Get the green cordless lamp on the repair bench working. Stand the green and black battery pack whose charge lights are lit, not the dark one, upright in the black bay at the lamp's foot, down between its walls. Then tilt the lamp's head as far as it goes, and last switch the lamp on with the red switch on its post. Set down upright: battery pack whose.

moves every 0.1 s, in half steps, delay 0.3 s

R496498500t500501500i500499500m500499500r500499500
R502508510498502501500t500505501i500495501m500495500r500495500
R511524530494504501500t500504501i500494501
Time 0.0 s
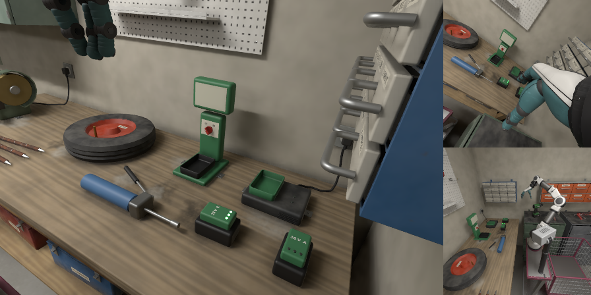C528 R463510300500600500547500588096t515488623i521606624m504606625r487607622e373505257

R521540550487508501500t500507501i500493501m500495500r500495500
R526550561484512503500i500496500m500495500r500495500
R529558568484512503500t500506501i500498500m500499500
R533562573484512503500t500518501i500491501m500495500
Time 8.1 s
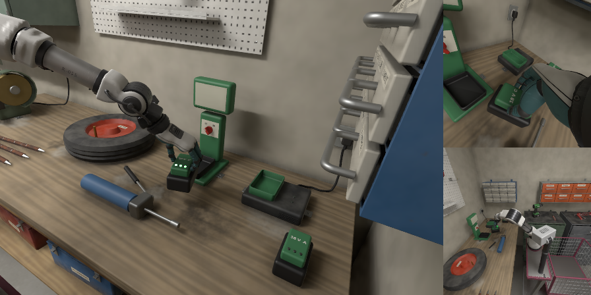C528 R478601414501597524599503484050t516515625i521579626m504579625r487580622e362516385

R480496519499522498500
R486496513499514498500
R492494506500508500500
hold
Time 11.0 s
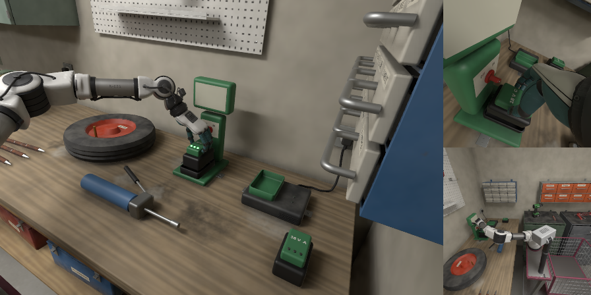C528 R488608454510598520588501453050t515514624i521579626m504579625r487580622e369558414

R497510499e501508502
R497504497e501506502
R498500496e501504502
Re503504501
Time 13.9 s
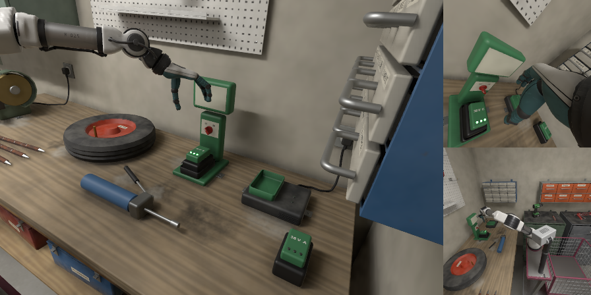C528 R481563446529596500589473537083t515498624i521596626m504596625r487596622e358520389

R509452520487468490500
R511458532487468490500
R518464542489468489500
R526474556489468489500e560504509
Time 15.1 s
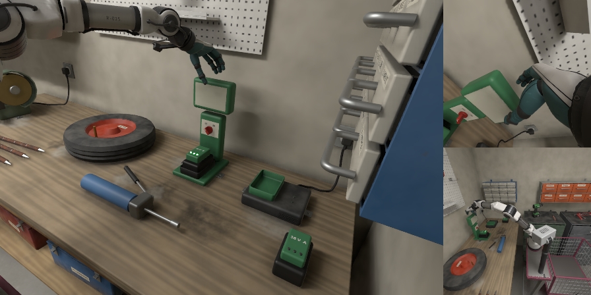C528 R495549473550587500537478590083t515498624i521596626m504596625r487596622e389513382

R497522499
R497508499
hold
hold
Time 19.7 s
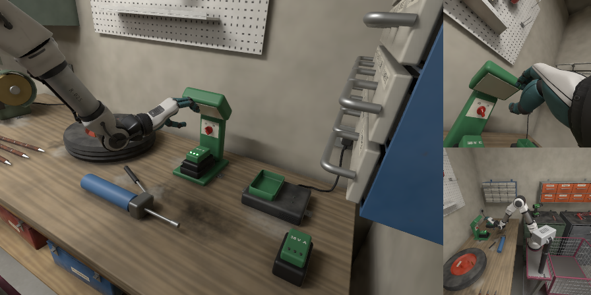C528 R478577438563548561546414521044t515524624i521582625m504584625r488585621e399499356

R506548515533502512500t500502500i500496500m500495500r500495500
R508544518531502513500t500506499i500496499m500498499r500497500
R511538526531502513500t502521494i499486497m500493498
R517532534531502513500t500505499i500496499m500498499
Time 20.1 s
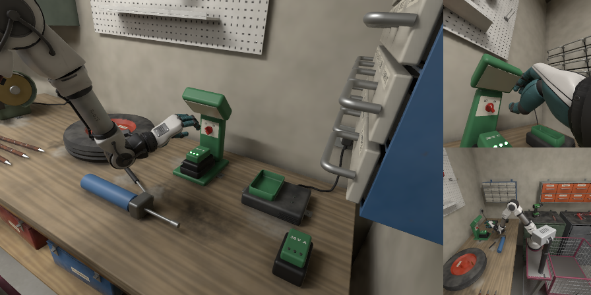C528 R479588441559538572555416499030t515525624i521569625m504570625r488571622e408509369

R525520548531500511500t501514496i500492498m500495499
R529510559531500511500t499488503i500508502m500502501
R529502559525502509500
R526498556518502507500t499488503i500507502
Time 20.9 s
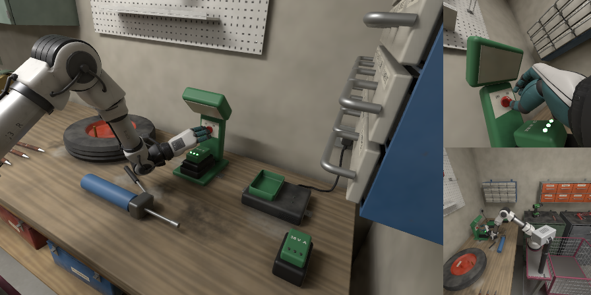C528 R489598460556514582567435465024t515528624i521566625m504567625r488568622e421529385

R501496506
hold
hold
R497496499t500505500i500494499m500496500r500495500
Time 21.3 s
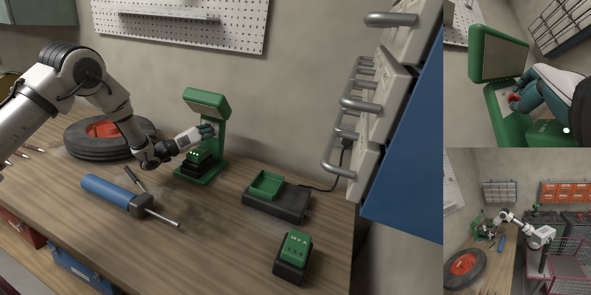C528 R492598466555513582568436465025t515527624i521566626m504567625r488568622e422532387

Ri500494499
Rt500505500i500495500m500496500r500495500
Rt500504500i500496500m500496500r500495500
Rt500504500i500496500m500496500r500495500
Rt500504500i500495500m500496500r500495500
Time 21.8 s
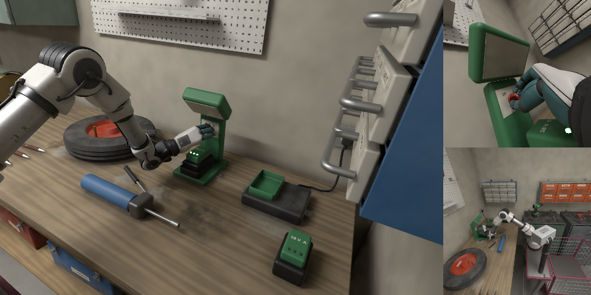C528 R493598466555513582568436465017t515531624i521561625m504563625r488563622e422532387

Rt500504500i500496500m500496500r500495500
Rt500502500i500501500m500496500r500495500
Rt500499500m500496500r500495500
Rt500509497i500494498m500499499
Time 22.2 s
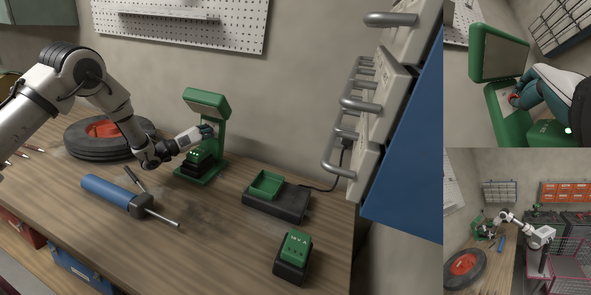C528 R493598466555513582568436465009t515535624i521558626m504559625r488558622e422532387

Rt502524490i499484495m500494497
Rt505537481i499477490m500490494
R497496499503500501500t505539479i498476489m500489494
R499496498507500512500i499476488m501488494
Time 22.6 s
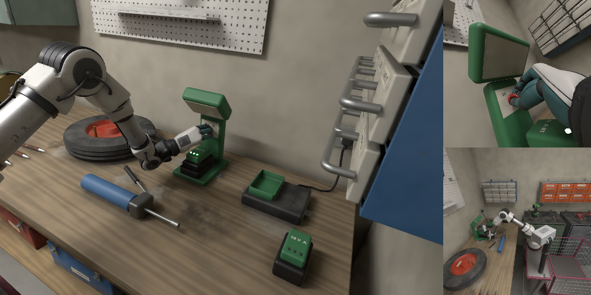C528 R493598466555513582568436465007t515536624i521557625m504558625r488552622e422532387

R501496497513500525500
R501494497516500532500
R500494500516500532500
R500496500518500532500
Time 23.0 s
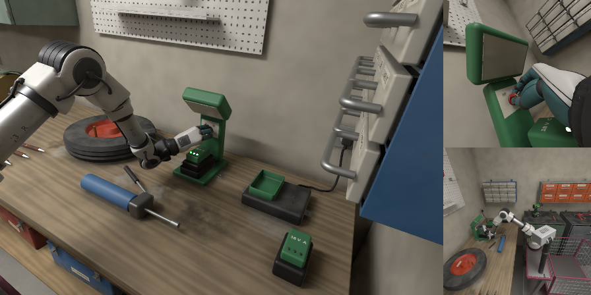C528 R493598466554514583572442462004t515538624i521556625m504558625r488552622e423531387

R499496498518500532500t509538478i498479489m500486493
R501496497516500532500
R501496497516500532500
R501498497516500532500
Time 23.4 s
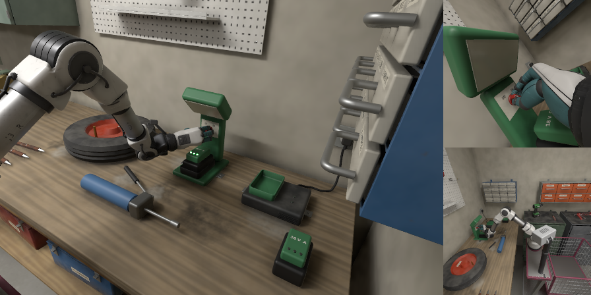C528 R493598466551516585583466456004t512538624i522554625m505559625r488552622e424527382

R499498498515500531500
R499498498515500531500
R499498498516500532500
R499498498518498532500
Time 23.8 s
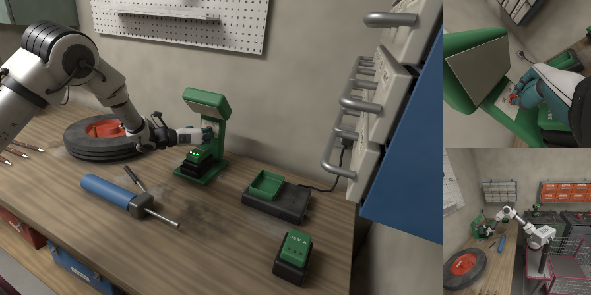C528 R493598466547517587588493453004t513538624i520555625m505559625r488552622e425522376

R499498498517498530500
R499498498516500532500
R499498498516500532500
R499498498516500532500t509537479i499477489
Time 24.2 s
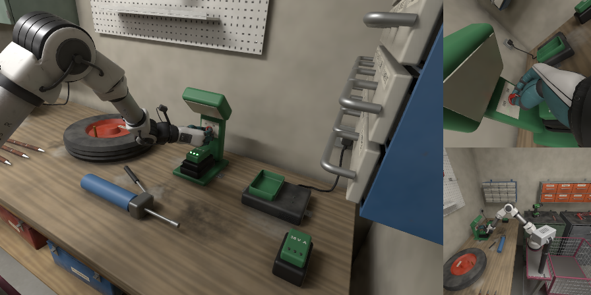C528 R493598466543516589587519455004t514538624i520556625m505559625r488552622e426519371

R499498498516498532500
R498498501518498532500
R498498501517500530500e520498474
R498498501515500531500
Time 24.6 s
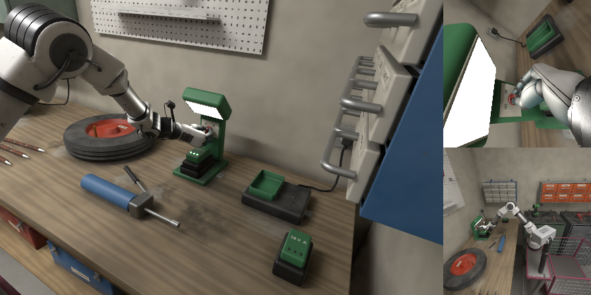C528 R494598466539515591579546458004t514538624i521556625m505559625r488552622e428516365

R498498501514498529500
R498496501510498519500
R496496502
hold
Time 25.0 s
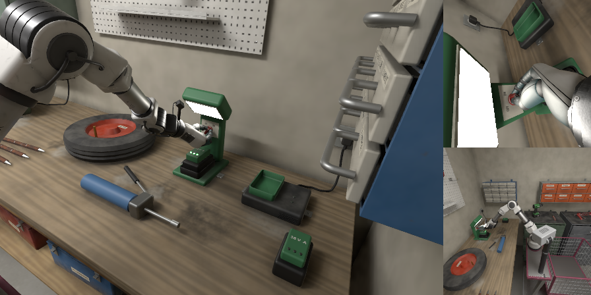C528 R494598466536513592565567465004t515538624i521556625m505558625r488552622e431515359

hold
R496496500t504520492i499487495m500493497
R495496498t499500500i500499500m500499500
R493496494t500498500i500502500m500502500r500502500
R488496488t500496500i500504500m500504500r500505500
R483492475t500490499i500510499m500510499r500511500
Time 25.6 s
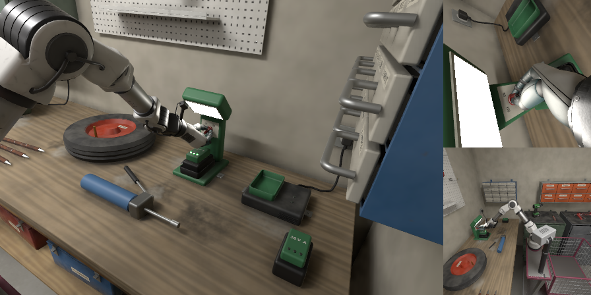C528 R494598466535512593561572468005t515538624i521556626m505558625r488552622e432514357

R477488462t500478500i500522499m500519499r500521500
R474480450t500477500i500523499m499521500r500525500
R469474442i500516500m499514501
R465470439t500493500i500506500m499505500r500511500
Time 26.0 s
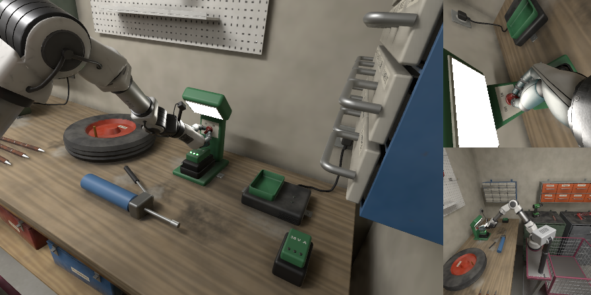C528 R492598463535512593561572468015t515533624i521561626m505564625r488557622e431513355

R464470435
R464468435i500499500
R464468435
R465470439
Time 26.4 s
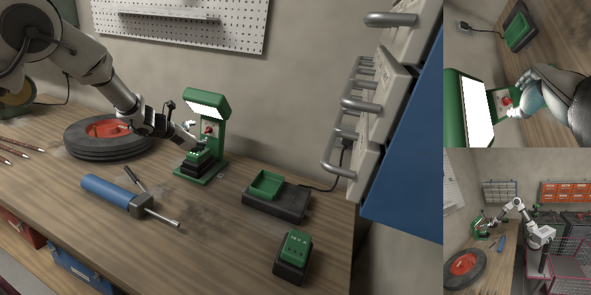C528 R486593451535512593562572468057t515511624i521584625m504583626r487582622e425505346

R469474448
R476478460
R484484472
R489492485
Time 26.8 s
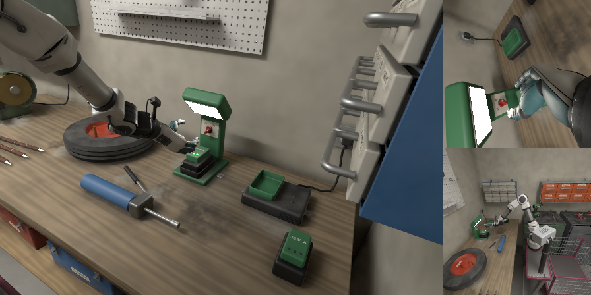C528 R478587437535512593562572468057t515511624i521583625m504583625r487583622e414497336

hold
R497496499
hold
hold
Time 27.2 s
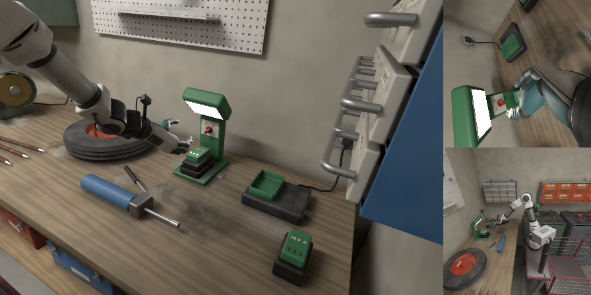C528 R475585430535512593562572468057t515511624i521583625m504583625r487583622e407494332

hold
hold
hold
hold
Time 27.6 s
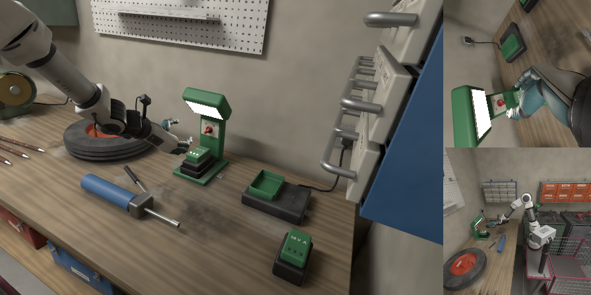C528 R475585430535512593561572468057t515511624i521583625m504583625r487583622e407494331

hold
hold
hold
hold
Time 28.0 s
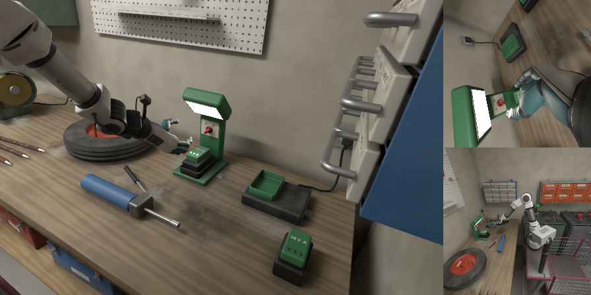C528 R475585430535512593562572468057t515511624i521583625m504583625r487583622e407494331

done
